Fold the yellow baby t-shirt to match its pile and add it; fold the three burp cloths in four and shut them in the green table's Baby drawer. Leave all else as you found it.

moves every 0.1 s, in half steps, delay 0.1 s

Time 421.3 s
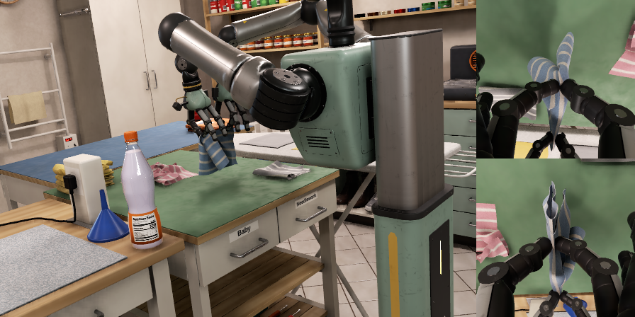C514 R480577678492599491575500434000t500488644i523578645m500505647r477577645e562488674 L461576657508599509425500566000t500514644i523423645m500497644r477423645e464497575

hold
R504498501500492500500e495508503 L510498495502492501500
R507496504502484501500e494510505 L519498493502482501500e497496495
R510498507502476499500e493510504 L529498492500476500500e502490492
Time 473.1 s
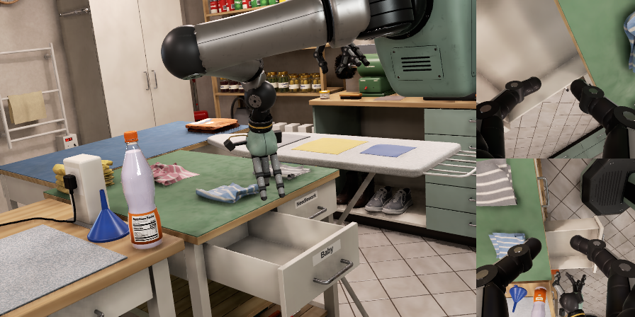C514 R567534642493599493574500433030t500476645i523603629m500523647r477602629e647453649 L504594574492597524479475594031t500525645i523397629m500477647r477398629e479507490

L470480547479522508500e514440594
L465480548485526508500e516440575
L463480548492528506500e515458554
Re494502500 L463480548494532505500e515472542
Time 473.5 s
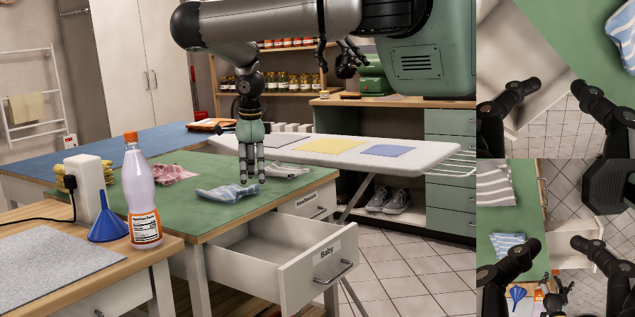C514 R567534642493599493574500433030t500476645i523603629m500523647r477602629e647453650 L497590585489599512497488599031t500525645i523397629m500477647r477398629e481495510

L461482547495532503500
L461478549497532503500
L462476552497532503500
L460478551497532503500
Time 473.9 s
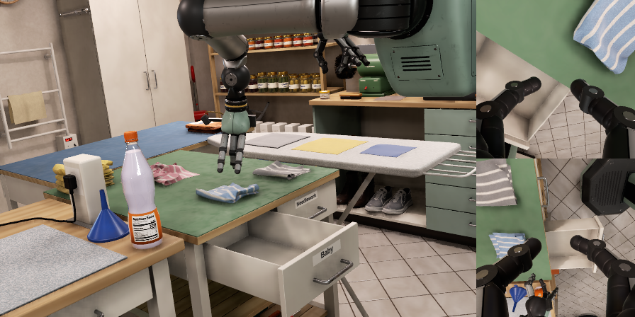C514 R567534642493599493574500433030t500476645i523603629m500523647r477602629e647453649 L487585597490599510524492597031t500525645i523397629m500477647r477398629e486489521

L460476551497532503500
L460476551497532503500
L458476552494532505500
L458476552494532505500
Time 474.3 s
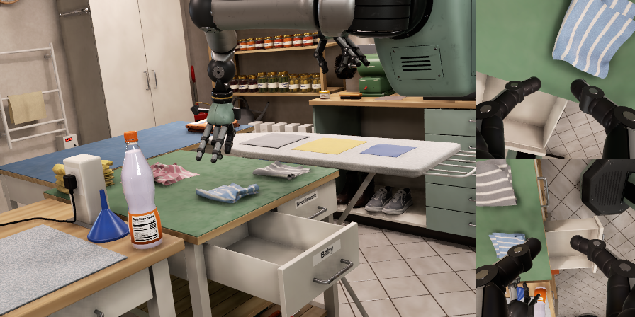C514 R567534642493599493574500433030t500476645i523603629m500523647r477602629e647453650 L479581607491599509545496589031t500525645i523397629m500477647r477398629e490487529

L461476549497530503500
L465478542497526503500
L472482531499520504500
L481486522499514502500
